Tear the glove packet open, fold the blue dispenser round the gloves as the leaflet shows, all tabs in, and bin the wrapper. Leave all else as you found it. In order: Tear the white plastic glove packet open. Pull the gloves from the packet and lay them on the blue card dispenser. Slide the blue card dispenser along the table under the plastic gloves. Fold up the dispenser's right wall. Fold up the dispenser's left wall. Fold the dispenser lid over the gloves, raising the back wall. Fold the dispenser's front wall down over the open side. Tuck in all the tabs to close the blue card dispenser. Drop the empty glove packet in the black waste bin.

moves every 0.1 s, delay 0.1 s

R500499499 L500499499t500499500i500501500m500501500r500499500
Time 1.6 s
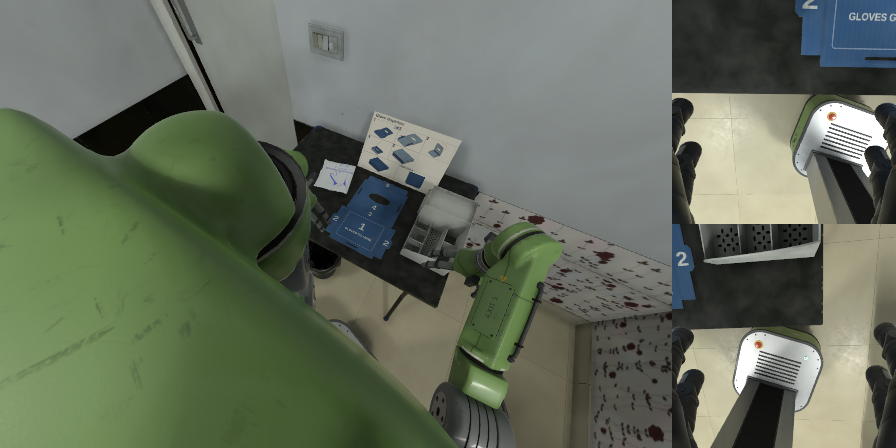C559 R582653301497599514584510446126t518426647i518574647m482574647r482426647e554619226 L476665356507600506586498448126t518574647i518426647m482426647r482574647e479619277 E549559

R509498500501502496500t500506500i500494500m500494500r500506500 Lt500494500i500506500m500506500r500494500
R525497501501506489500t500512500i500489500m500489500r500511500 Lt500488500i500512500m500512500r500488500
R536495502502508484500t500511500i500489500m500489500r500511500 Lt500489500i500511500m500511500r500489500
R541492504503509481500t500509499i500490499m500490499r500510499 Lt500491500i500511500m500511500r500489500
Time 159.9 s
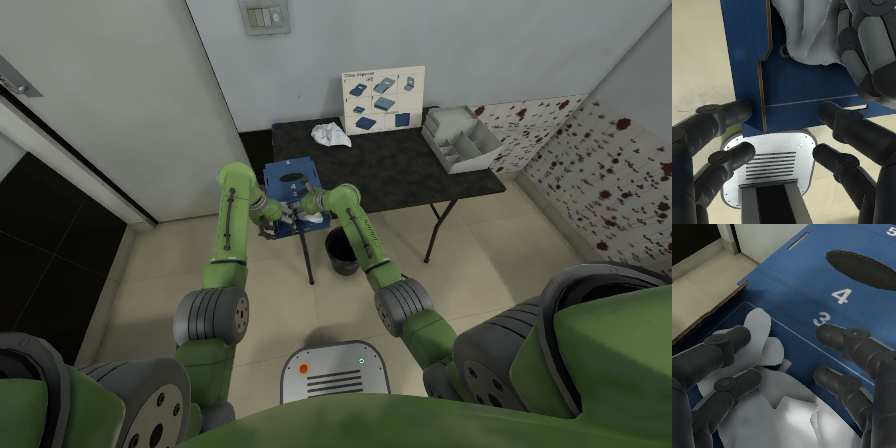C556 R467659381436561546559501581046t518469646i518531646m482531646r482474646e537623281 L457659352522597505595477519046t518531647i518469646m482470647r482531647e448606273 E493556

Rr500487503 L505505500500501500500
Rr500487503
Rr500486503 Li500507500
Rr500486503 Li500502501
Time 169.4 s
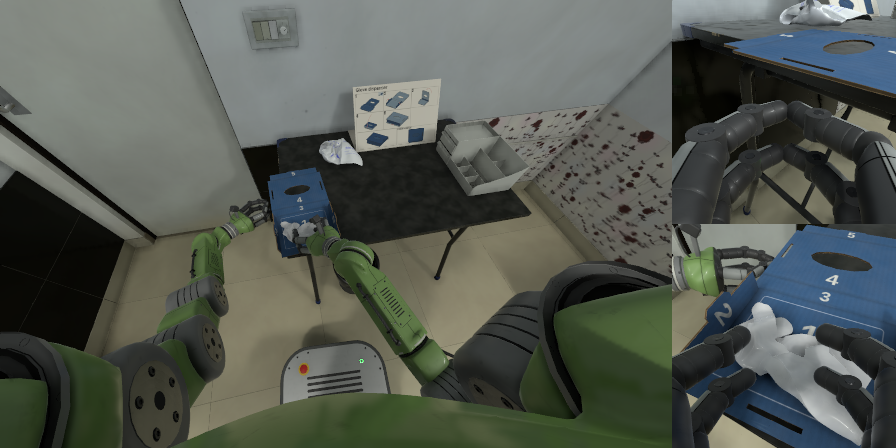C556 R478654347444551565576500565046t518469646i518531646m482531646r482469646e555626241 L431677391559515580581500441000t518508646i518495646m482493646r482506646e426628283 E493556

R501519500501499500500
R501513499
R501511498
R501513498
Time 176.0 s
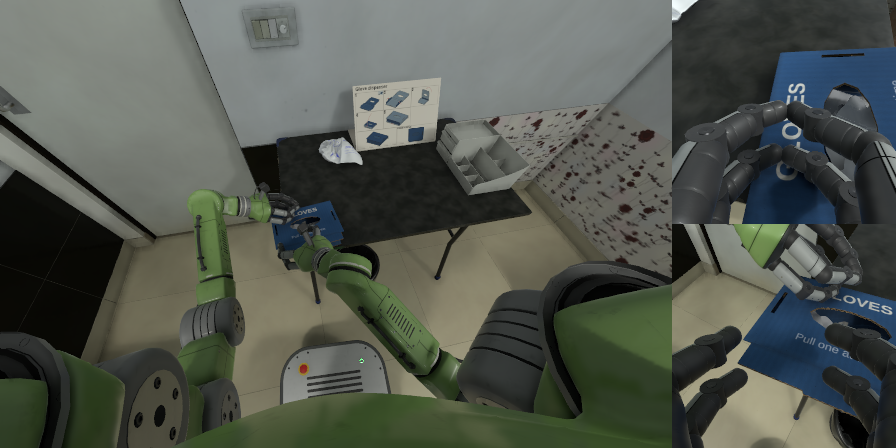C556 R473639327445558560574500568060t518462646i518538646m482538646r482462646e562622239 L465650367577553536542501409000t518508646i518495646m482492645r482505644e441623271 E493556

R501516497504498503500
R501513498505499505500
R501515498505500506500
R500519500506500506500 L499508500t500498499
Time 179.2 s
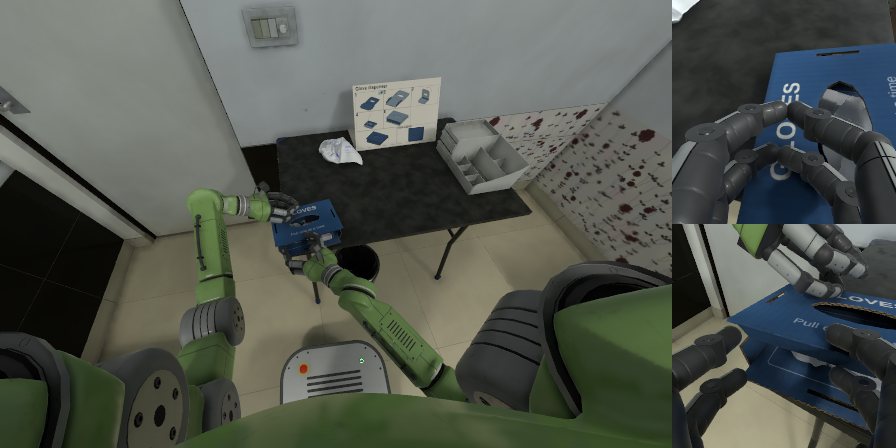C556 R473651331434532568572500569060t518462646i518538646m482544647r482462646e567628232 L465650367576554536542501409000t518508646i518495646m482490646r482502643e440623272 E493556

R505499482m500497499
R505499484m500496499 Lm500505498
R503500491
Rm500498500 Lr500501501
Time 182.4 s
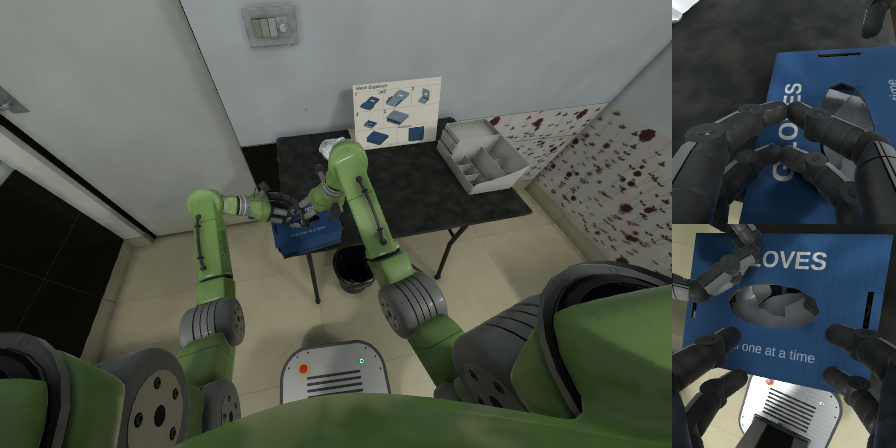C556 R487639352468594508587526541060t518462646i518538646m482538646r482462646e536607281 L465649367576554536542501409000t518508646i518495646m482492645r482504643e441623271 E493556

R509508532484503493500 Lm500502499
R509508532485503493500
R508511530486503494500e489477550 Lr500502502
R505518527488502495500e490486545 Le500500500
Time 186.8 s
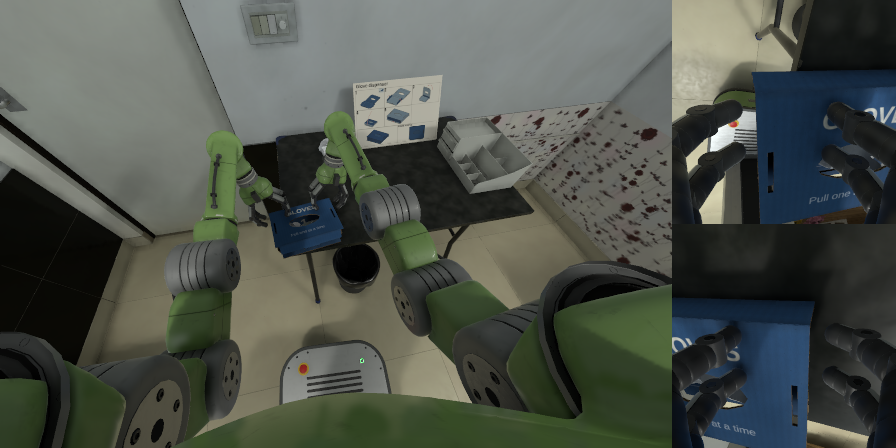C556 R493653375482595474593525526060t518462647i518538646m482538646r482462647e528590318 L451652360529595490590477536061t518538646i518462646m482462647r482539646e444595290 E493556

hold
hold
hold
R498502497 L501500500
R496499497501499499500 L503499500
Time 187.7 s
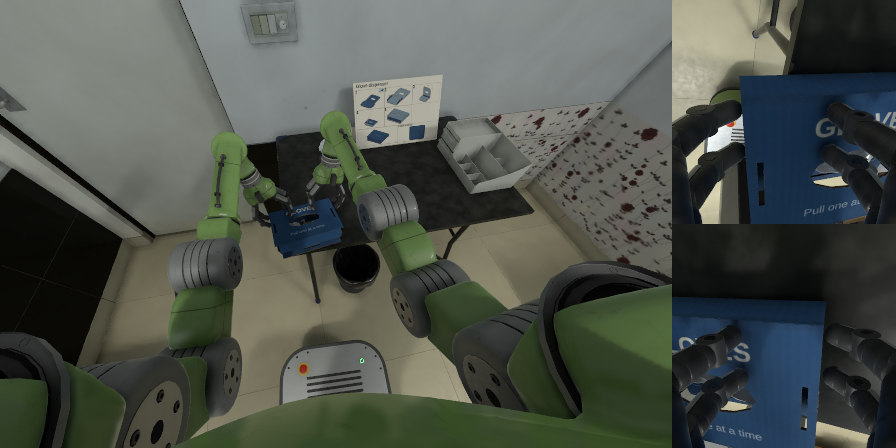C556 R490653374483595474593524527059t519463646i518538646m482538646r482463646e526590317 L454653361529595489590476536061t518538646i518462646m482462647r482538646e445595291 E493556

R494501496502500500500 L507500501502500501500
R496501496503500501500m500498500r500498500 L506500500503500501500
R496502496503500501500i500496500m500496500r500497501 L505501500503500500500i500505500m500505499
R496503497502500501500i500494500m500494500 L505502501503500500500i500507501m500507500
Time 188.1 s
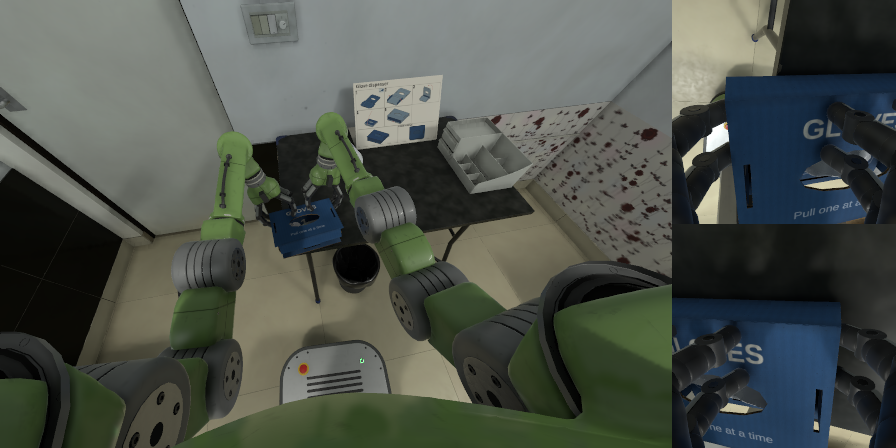C556 R488653373483595476593524527065t519462647i518542647m482542647r482464646e525591315 L456653362528596491591477536065t518538646i518457646m482457647r482537646e446596290 E493556

R497503498501500502500i500492500m500493500r500497501 Li500508500m500508500r500501501
Ri500491500m500491500 L503502500501500499500i500510500m500510500
R498503498500500501500i500490500m500490500r500496501 L503502500501500498500i500511499m500511499
R497503498500500502500m500490500 Li500512499m500512499r500502501
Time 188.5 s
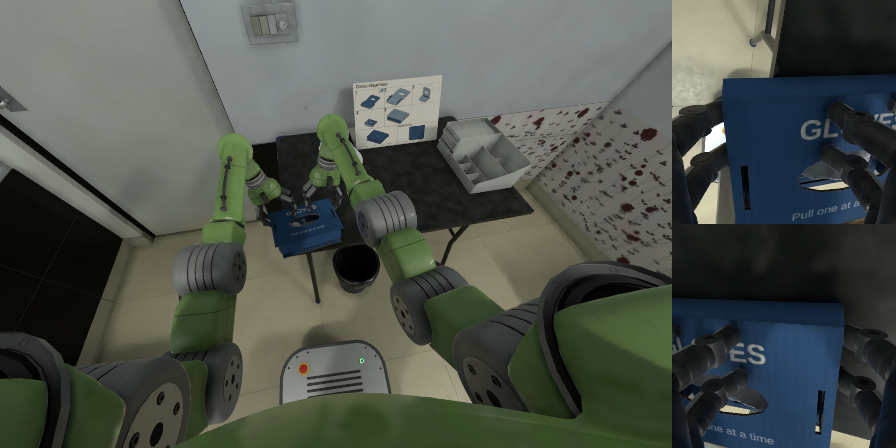C556 R488653374481596477593525527065t519462647i518543647m482543647r482463646e526592315 L456653363529596493590475535066t518538646i518456647m482456647r482537646e446597290 E493556

R497503498i500490500m500490500 L503502500501499499500i500512499m500512499
R497503498500500502500i500490499m500490499 L503502500501499499500i500513499m500513499
R497503497i500490499m500490499 L504502500501500499500i500513499r500502501
R497503497500501502500i500490499m500490499r500496501 L504502500501500498500m500512500
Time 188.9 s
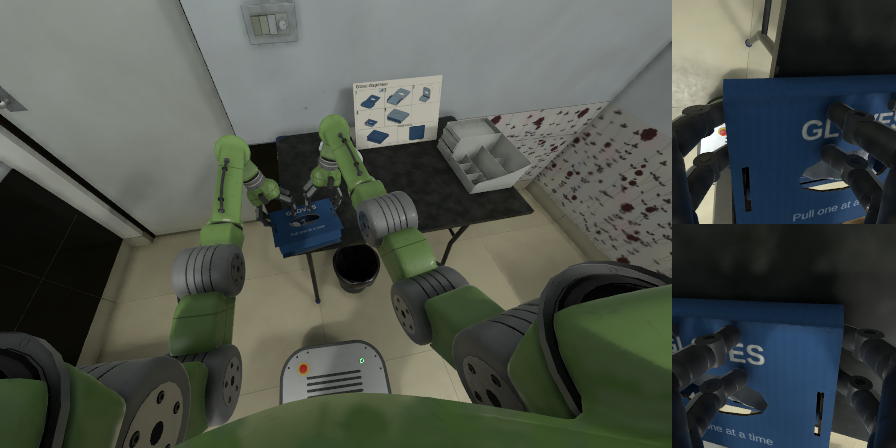C556 R488653374479595477592527527063t519462647i518540647m482540647r482462646e527592315 L456653362531595495590473535063t518538646i518459647m482459646r482538646e445597289 E493556

R497502498i500490499r500497501 Li500511499m500512500
R497502497500500502500 L504501499501500499500
R497502497499500502500r500498501 L504501499501500498500
R497502498 Li500510499m500511499
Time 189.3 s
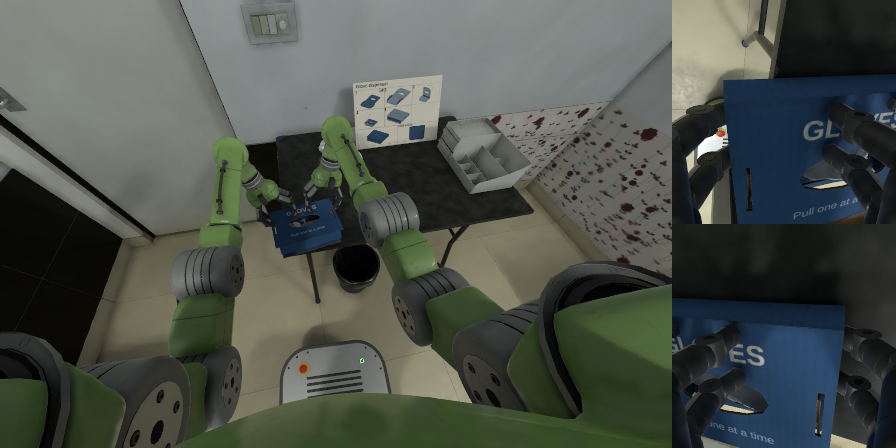C556 R488654373477594477592529526061t519462647i518539646m482539646r482461647e527593315 L456654362533594496589471535061t518538646i518462646m482462647r482539647e445598288 E493556

R498502498502500501500m500491499r500499500 L503501500502500500500
R499501498505500502500 L503500499504500501500r500499500
R499501497505500502500i500491500r500501500 L503500499505500502500i500509500
R499502498504500501500m500492500r500503500 L502501499504500502500
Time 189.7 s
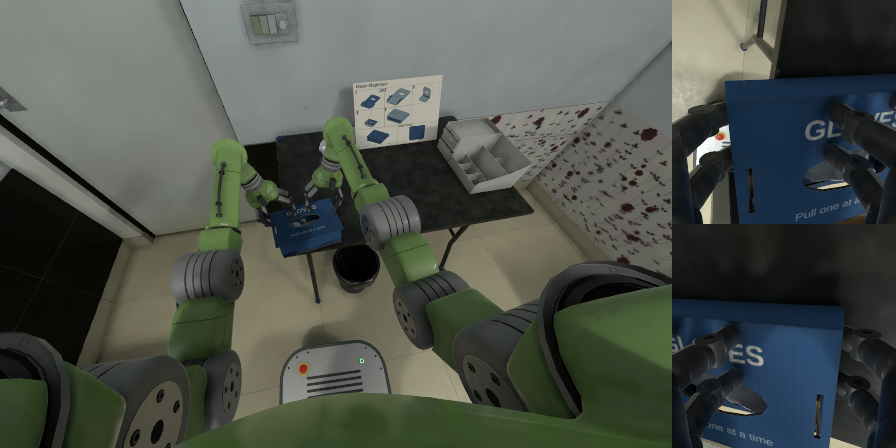C556 R488654374475595480591530527060t519462647i518538646m482537646r482458647e529596312 L456654362532595499589470534059t518538646i518463646m482464646r482540647e445600285 E493556

Lm500508500r500497500
R498502498r500505500 L503501500i500508499r500496500
Ri500493499r500506500 Li500507499m500506500r500495500
Rm500494500 L503501500501500500500
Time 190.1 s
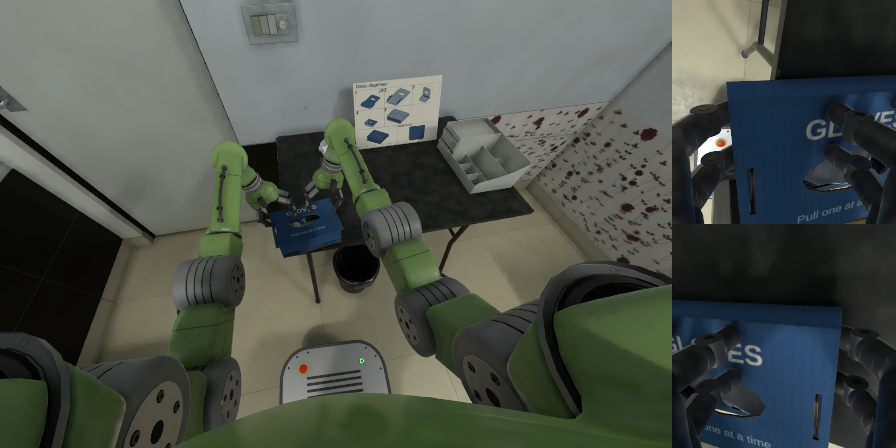C556 R488654374475595482591530528060t519462647i518537647m482536646r482458647e529596312 L455654362531595501589470534059t518538646i518464647m482464647r482541647e445600285 E493556

Rr500507500 Li500506499r500494500
Rr500508499 Lm500506499
Ri500493499m500494500r500509499 Lm500505499r500493499
R499502499502499500500m500495500r500509499 L502502500501500501500r500493499
R499503499i500493499r500509500 L502502501502500502500m500505499r500492499
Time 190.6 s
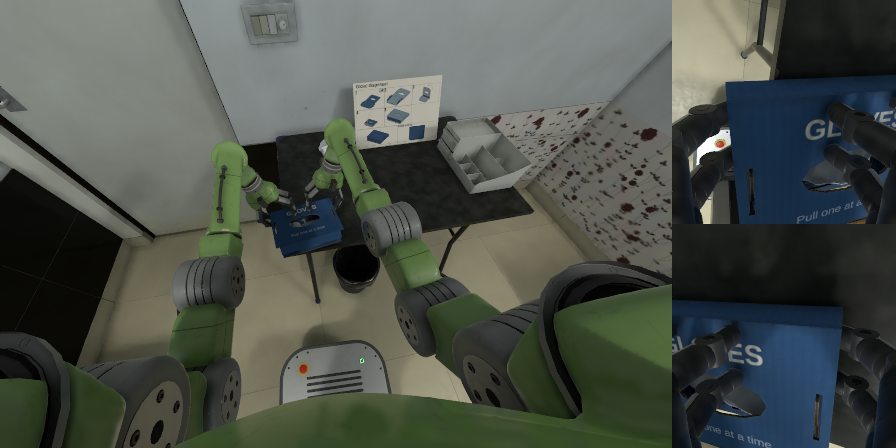C556 R488654374475595482591530528060t519462647i518537647m482537646r482459646e529596312 L455654362531595502589470534060t518538646i518463647m482463646r482540647e445600285 E493556

R500502499i500494499r500509500 L501501500501500502500i500506499
R501502500500500499500r500509500 L500501500499500501500i500505499m500504500
R502501500501500497500m500496500 L499500499499501502500r500492500
R503500500502499497500i500495499r500509500 L497499498500501504500
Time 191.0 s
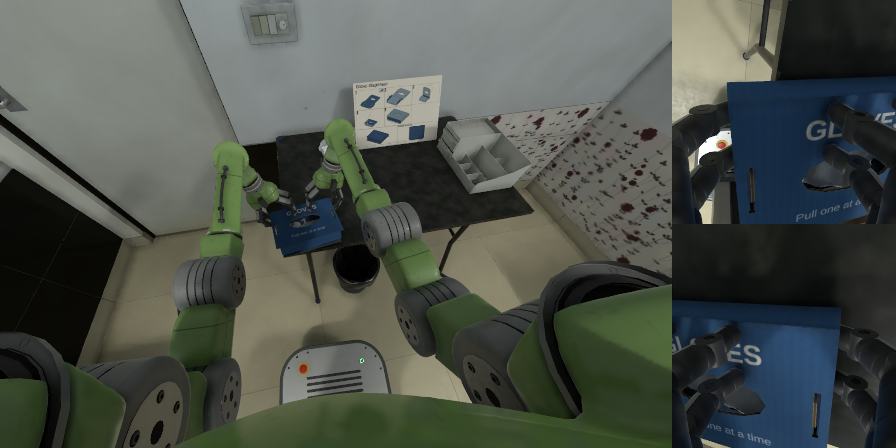C556 R489654374475595483591529528059t519462647i518536647m482536647r482460647e529597312 L455654362530595502590471534059t518538646i518464647m482464646r482539646e446601285 E493556

R505500500502499497500i500496499m500497500 L496499497500500504500m500503500
R507499501502500496500i500497499m500498500r500510499 L495498497499500503500i500502499m500502500
R507498501i500499499r500510499 L496500498496500502500m500501500r500492500
R506495500m500500499r500509499 L498502499495500500500i500499500
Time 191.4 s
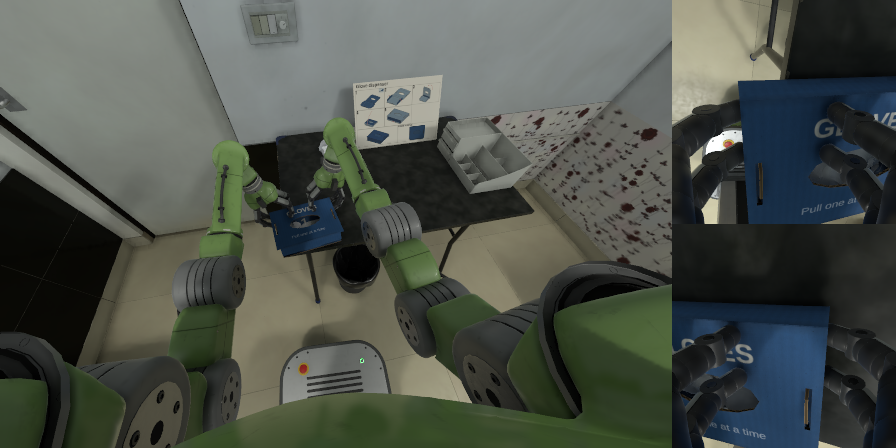C556 R491654375479596484592525529056t519461647i518534646m482535647r482464646e529596311 L453654362527596501591474534056t518538646i518466646m482465647r482536646e446600284 E493556

R506484499i500501500m500502500 L499503499496501500500m500499500r500495500
R505473495501499500500i500504501m500503500r500496501 Li500497501r500496500
R501468486504498501500m500503500r500493501 L500502498i500497501m500498500
R496471476508497502500i500503501r500493501 Lt500499501m500498500r500497500
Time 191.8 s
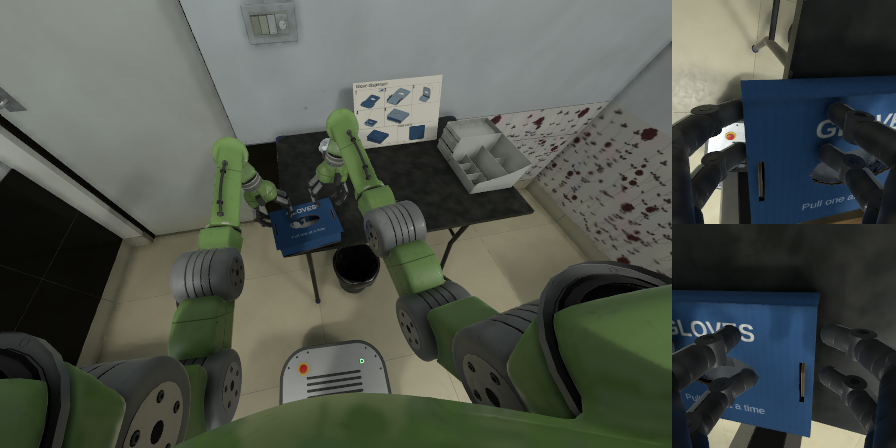C556 R493646373479597486592524530058t519461647i518536646m482536647r482468646e530594310 L453654362528596496591475534058t518539646i518464646m482464647r482536647e445598287 E493556

R492482468512496504500r500496500 Li500498500m500498500
R489493465514495505500i500501500 Lr500498500
R488497464514495505500 Lr500499500
R488498464514495505500 Lt500498500m500499500
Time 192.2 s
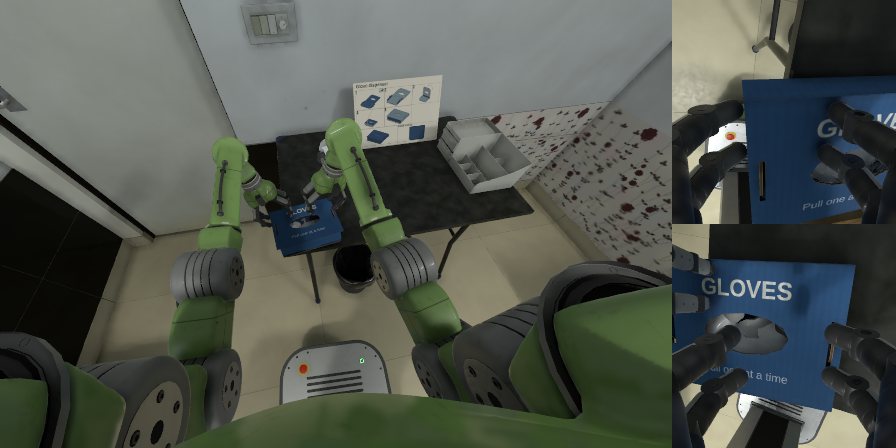C556 R489639361474596504589523540060t519461647i518538647m482538647r482463647e533600292 L453654362528596496591475534061t518539647i518462647m482463647r482535647e445598288 E493556

R488499464514494505500 Lr500500499
R488499464515494505500 Lr500501500
R488498465515495506500 Lt500497500
R489499465515495506500 Lr500502501
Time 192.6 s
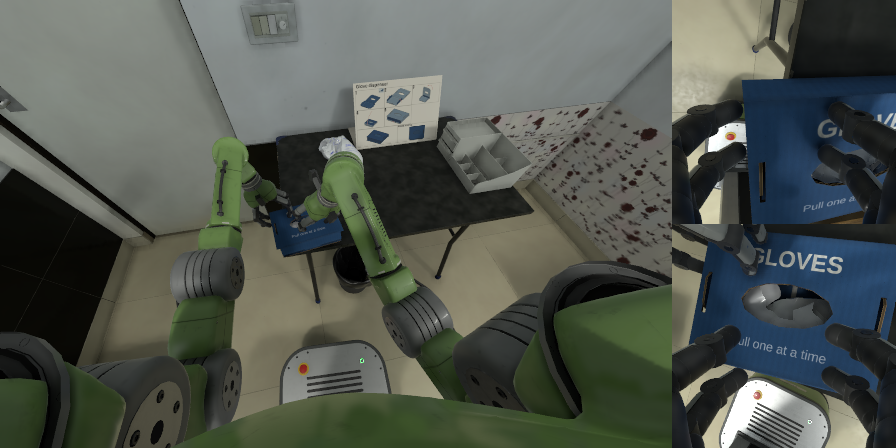C556 R484638346465591524583518552061t519461647i518538647m482538647r482462647e538611271 L453654362528596496591475534061t518539647i518462647m482462647r482535646e445598288 E493556

R489499465515494505500
R488499465515494505500
R489502467514495505500 Lr500503500
R491507471514495505500 Lt500496499
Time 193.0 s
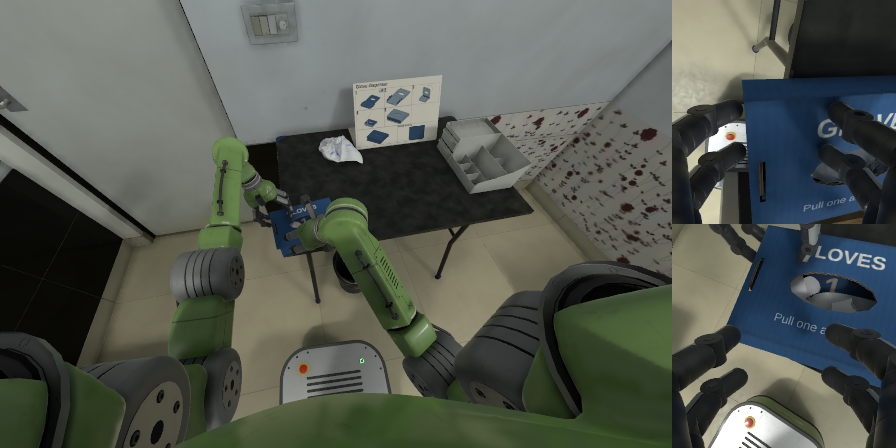C556 R478637331456580541578511562061t519461647i518538647m482538647r482462647e547620253 L453654362528596496591475534061t518539647i518462647m482462647r482536646e445598288 E493556

R493517479514495505500 Lr500503500
R495526488513495505500 Lr500503500
R498530495511496504500
R500529499509497503500
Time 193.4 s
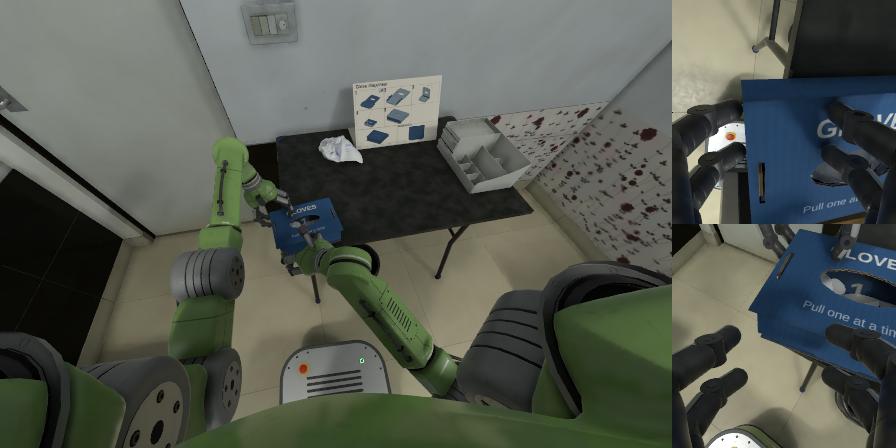C556 R475645324447567553572503569061t519461647i518538647m482538647r482462647e559626240 L453654362527596496591475534060t518538646i518462647m482462647r482539646e445598288 E493556

R500518500 Lr500501501
R500506500502500501500
R500501499 Lr500500501
Lt500497500
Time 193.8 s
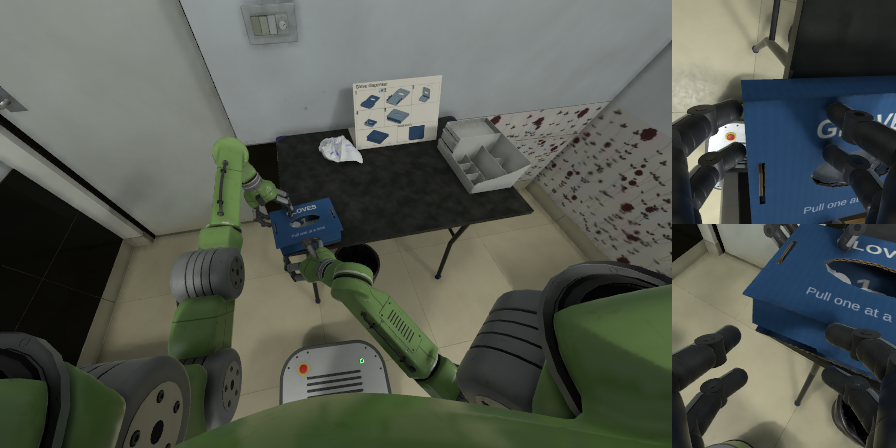C556 R475651324445562556571500570061t519461647i518538647m482538647r482462647e563628237 L453654362527596496591475534060t518538646i518462647m482462647r482539647e445598288 E493556

R499500500 Lr500499500
R498501505 L500504498
R497501510 L500506498
R497501511
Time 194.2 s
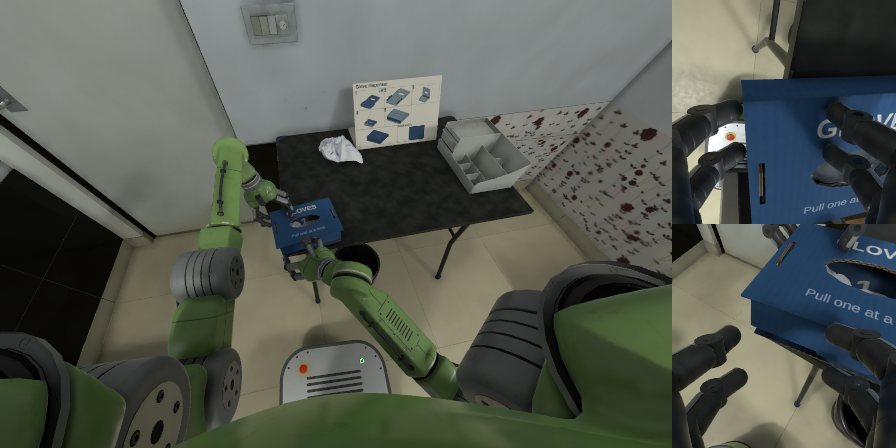C556 R475652326445562556571500570061t519461647i518538647m482538647r482462647e563629237 L453654362528596497591475534060t518538646i518462647m482462647r482540647e445598288 E493556

R497502509 Lt500497501r500498500
R498503508
R498503506 Lt500497501
R498504504m500502500
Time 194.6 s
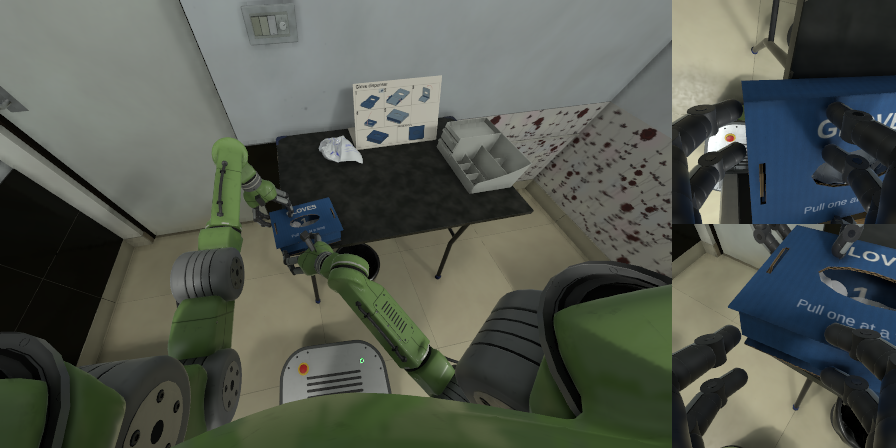C556 R474653330445562556571500570060t519461647i518537646m482536646r482462647e560630240 L453654363528596497591475534060t518538647i518462647m482462647r482538647e445598288 E493556

R499504503
R499503502m500503501
Lt500497500
Ri500502501m500504501
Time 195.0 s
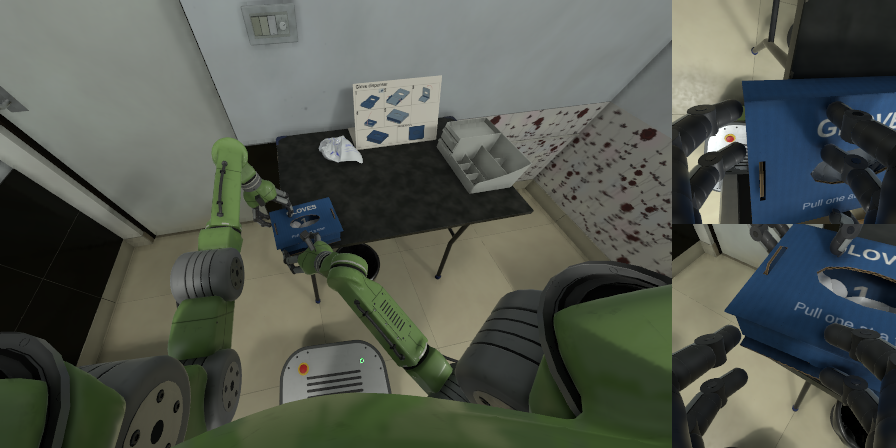C556 R473654331445562556572500570060t519461647i518537646m482536646r482462647e559630240 L453654363528596497591475534060t518538647i518462647m482462647r482538647e445599288 E493556

Rm500504501
Rm500505501
Lt500497499
R499500501i500501500m500505500
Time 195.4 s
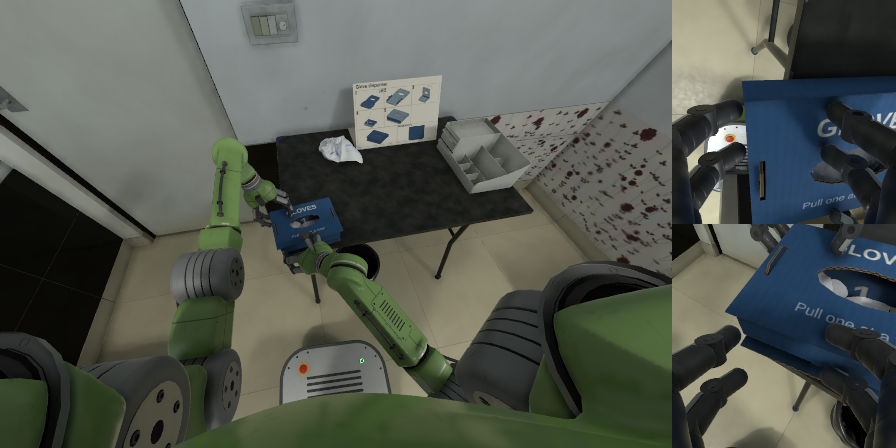C556 R473654331445562556572500570061t519461647i518538647m482537647r482462647e559630240 L453654363528596497591475534060t519538647i518462647m482462647r482538647e445599288 E493556

R499500502
Rm500505500 L501505498t500497500
hold
Rm500505500
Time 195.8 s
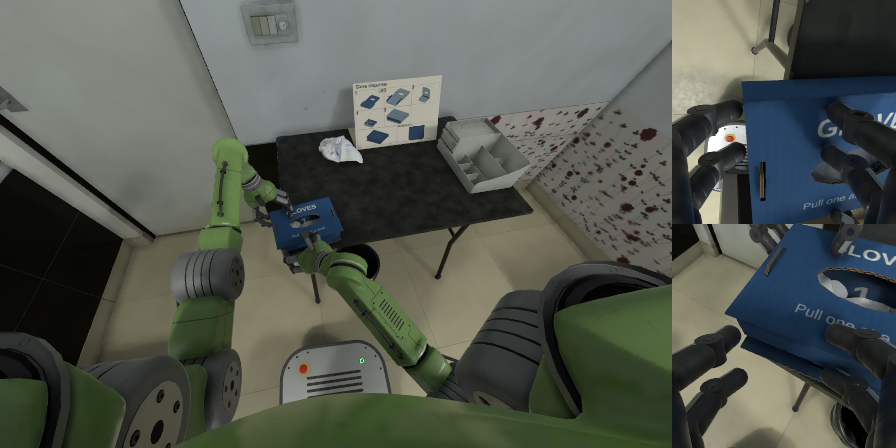C556 R473654331445562556572500570061t519461647i518539647m482538646r482462647e559630241 L453654363528596497591475534060t519538646i518462647m482462647r482538647e445599288 E493556

hold
Lt500497501
R500501500m500505501
R500502500
R500504500
Lt499497500
R500502500m500505500
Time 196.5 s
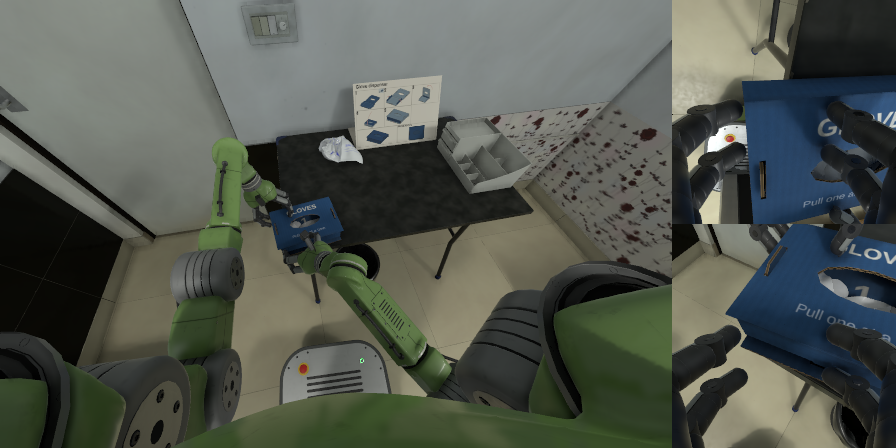C556 R473655331445562556572500570061t519461647i518539647m482538647r482462647e559630240 L453654363528596497591475534060t519538647i518462647m482462647r482538647e445599288 E493556

hold
Ri500499500
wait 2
R500503500
hold
R500504499i500499500
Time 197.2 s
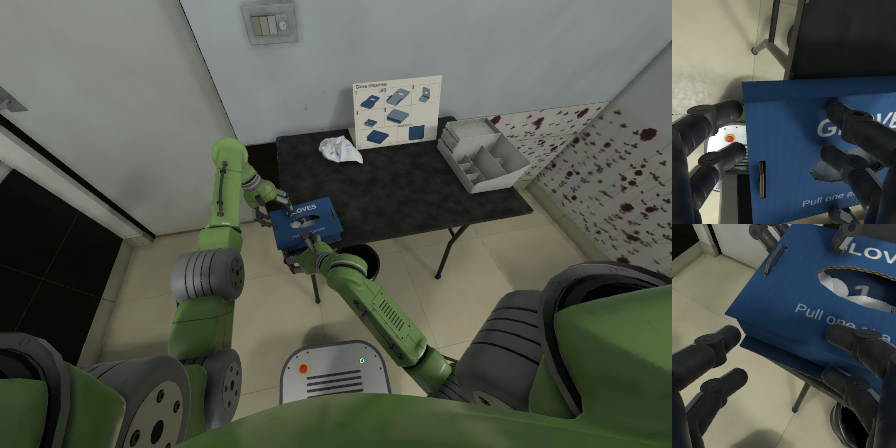C556 R473655331445562556572500570061t519461647i518538646m482538646r482462647e559630240 L453654363528596497591475534060t518538647i518462647m482462647r482538647e445599288 E493556

R500506499
R500506499
R500506499
R500506499
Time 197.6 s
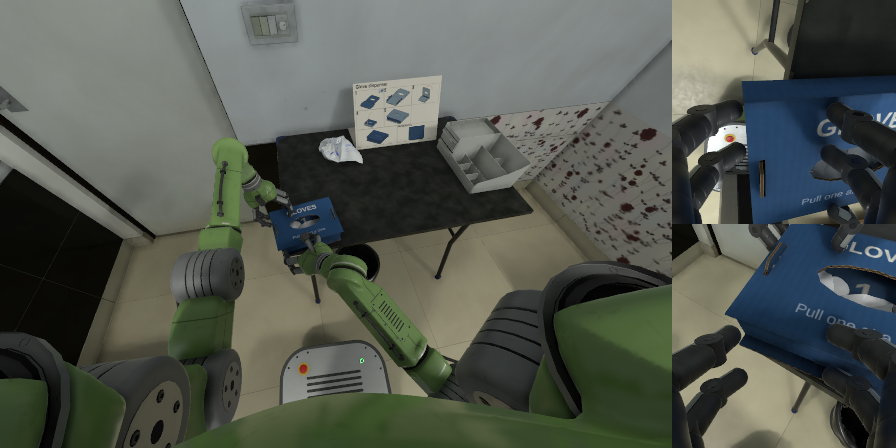C556 R473656331445561557572499570061t519461647i518539646m482538646r482462647e559631240 L453654363528596497591475534060t518538647i518462647m482462647r482538647e445599288 E493556

hold
hold
R504505503i500498501 L505504501t500497500
R508504506 L509503505
R511504510 L512504508
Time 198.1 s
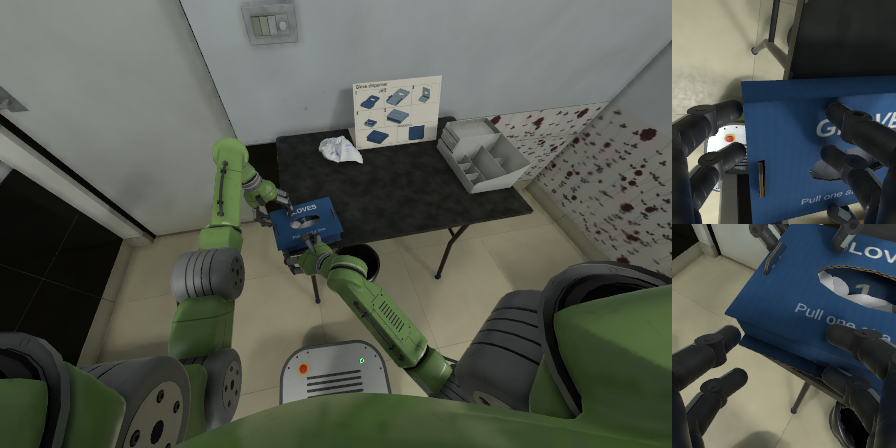C556 R474656332445561557571499570060t519461647i518537646m482537646r482462647e559631240 L453654363528596497591475534058t518536646i518462647m482462647r482538647e445598289 E493556

R513504512m500506501 L514504510t500501501
R514504512 L515504511t500502501
R514504512i500501500 L515504511t500503501m500502500
R514504512i500502500m500507501 L515504511t500504501
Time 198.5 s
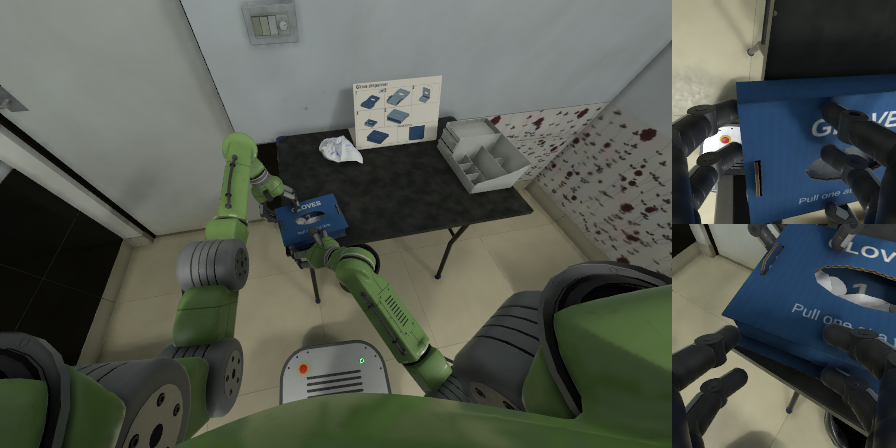C556 R479656336445561557571499570059t519461647i518536647m482537646r482462647e558631239 L458654368527596497591475534056t518534646i518462647m482461647r482538647e447597293 E493556

R513503511 L513503510t500504501
R510496504 L506496505t500504501e503500506
R506486497 L498487499t500504501
R506469497499502500500m500503500 L490475495503501501500t500501500
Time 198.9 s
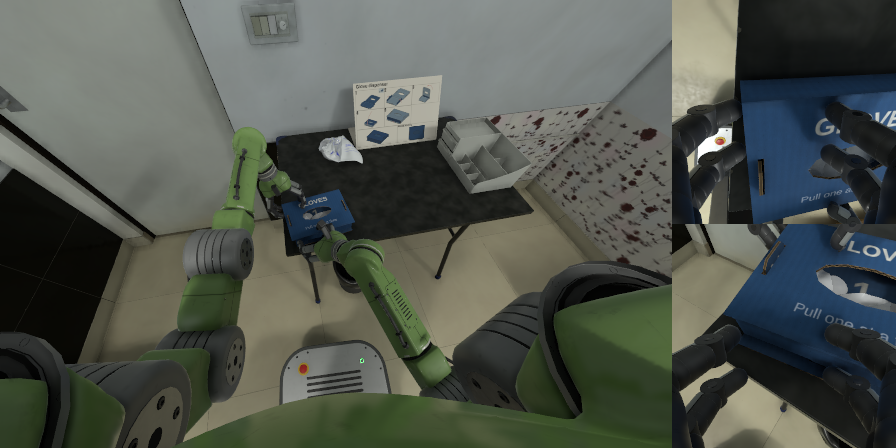C556 R484655340445562556571500570060t519461647i518538647m482541647r482462647e556630239 L462653371527596496591476534060t518538647i518462647m482462647r482538647e449595297 E493556

R509456499499503499500m500499500 L484467492505503501500t500499499m500499500
R510452505498504499500m500496499 L480465490506504502500
R511455514498505499500m500495499 L478468491508505502500
R512466529498505498500 L473474491511507503500
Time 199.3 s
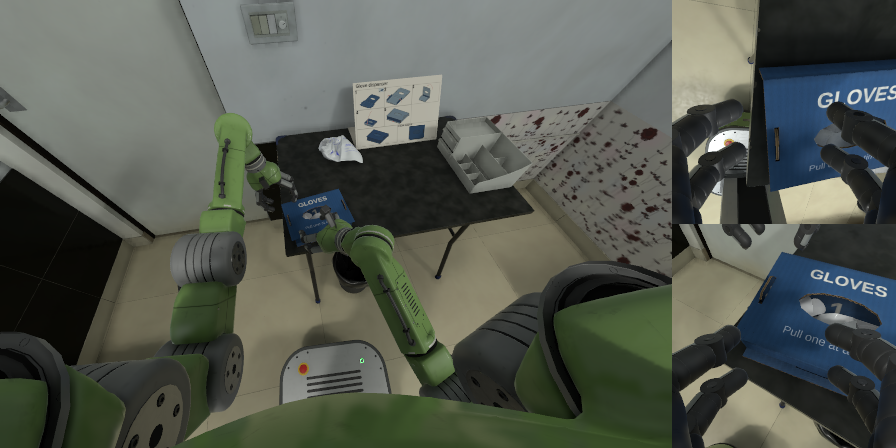C556 R487638340448563557574500567061t519462647i518538647m482542647r482462647e554626241 L456640369525597502592476529060t518538647i518462647m482462647r482538647e447591292 E493556

R513479541497506498500 L468479489513508504500
R513487547497506498500 L466483488513509504500
R512491548498506498500 L467486488513509504500
R512493549499507498500 L467487489514509504500
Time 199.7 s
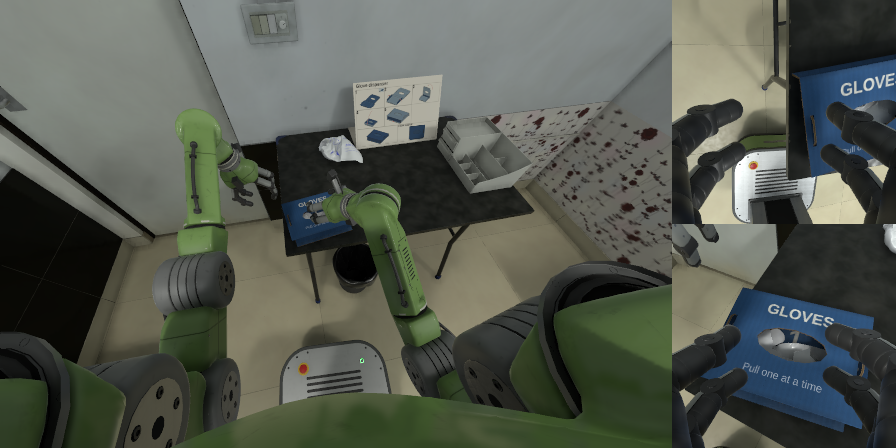C556 R493628357454567558579501561061t519462647i518538647m482539646r482462647e547622257 L442630365521596518596476514060t518538646i518462647m482462647r482538647e443594281 E493556

R512494549498507498500 L467487489514509504500
R512494549498506499500 L467486488514509504500
R512494549499506499500 L467486488514508504500
R512494549499507498500 L467487488514508504500
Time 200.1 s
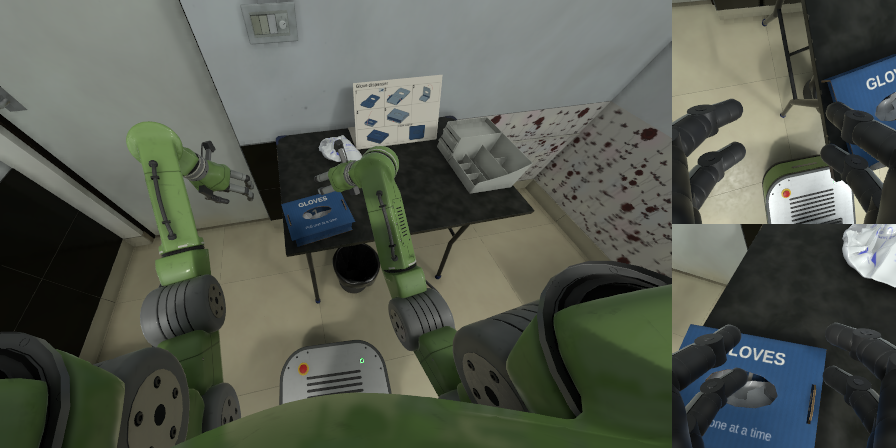C556 R498625379461570559584502554061t519462647i518538647m482539646r482462647e542616276 L428624361519591536598481495060t518538646i518462647m482462647r482538647e439599272 E493556

R512493548499507498500 L468488489514509504500
R512493549499506498500 L467488489514509505500
R512494549499506498500 L467487489514508505500
R512494549499507498500 L467487488514508504500
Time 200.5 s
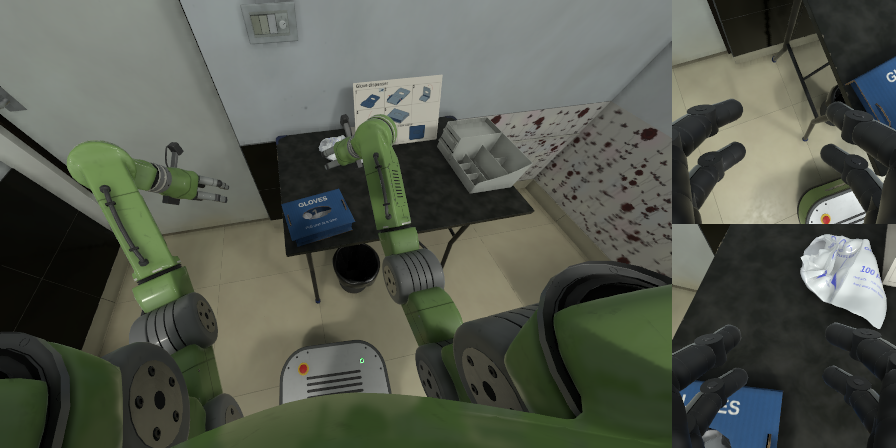C556 R504623401468573560589501546061t519462647i518538647m482539646r482462647e539608294 L413618356519583553597490479060t518538646i518462647m482462647r482538647e435603265 E493556

R511494545499506499500 L469487489513508503500
R507495527 L481492493508505502500
R503498508
R501500499501501500500
